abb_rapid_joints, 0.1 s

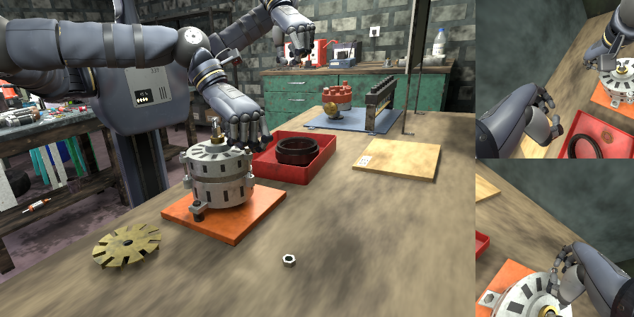R joints 106 23 -102 97 70 -67 70, 585 -18 143, 0 -1 -100, 98 19 0, 5, tips 18 33 106, 19 62 108, 7 44 67, -10 41 58, -22 40 53. L joints 135 51 -112 112 94 -66 46, 514 182 273, 1 0 -100, -97 26 -1, 6, tips 18 -32 106, 18 -62 108, 7 -44 74, -10 -40 66, -21 -39 60. Torso joints 607. Camera 1002 -344 345, -75 55 -37, 62 78 -9
T_ROB_R: MoveAbsJ [106.3,23.2,-101.9,97.1,69.7,-67.5,69.8], vmax, fine, tool0;
T_ROB_R: g_MoveTo 5.4;
T_ROB_R: Set_thumb [17.7,32.5,106.0];
T_ROB_R: Set_index [18.9,62.1,108.4];
T_ROB_R: Set_middle [6.8,43.8,67.1];
T_ROB_R: Set_ring [-9.9,41.3,58.3];
T_ROB_R: Set_little [-22.0,40.4,53.5];
T_ROB_L: MoveAbsJ [135.2,51.4,-112.2,112.3,94.2,-66.0,46.2], vmax, fine, tool0;
T_ROB_L: g_MoveTo 6.2;
T_ROB_L: Set_thumb [18.0,-32.0,106.5];
T_ROB_L: Set_index [17.8,-62.5,107.9];
T_ROB_L: Set_middle [6.7,-43.8,73.8];
T_ROB_L: Set_ring [-9.9,-40.4,66.0];
T_ROB_L: Set_little [-21.5,-39.0,59.8];
Set_torso [607.2];

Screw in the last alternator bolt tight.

T_ROB_R: MoveAbsJ [103.8,28.1,-99.6,95.1,79.6,-55.1,39.2], vmax, fine, tool0;
T_ROB_R: g_MoveTo 5.8;
T_ROB_R: Set_thumb [17.8,32.5,106.0];
T_ROB_R: Set_index [17.9,62.1,107.4];
T_ROB_R: Set_middle [5.8,43.8,73.1];
T_ROB_R: Set_ring [-9.9,40.3,64.3];
T_ROB_R: Set_little [-21.0,38.4,56.5];
T_ROB_L: MoveAbsJ [135.2,51.4,-112.1,112.2,94.3,-66.1,46.1], vmax, fine, tool0;
T_ROB_L: g_MoveTo 5.6;
T_ROB_L: Set_thumb [18.4,-31.9,106.5];
T_ROB_L: Set_index [17.8,-62.4,107.8];
T_ROB_L: Set_middle [6.6,-43.6,73.5];
T_ROB_L: Set_little [-21.1,-39.1,59.5];
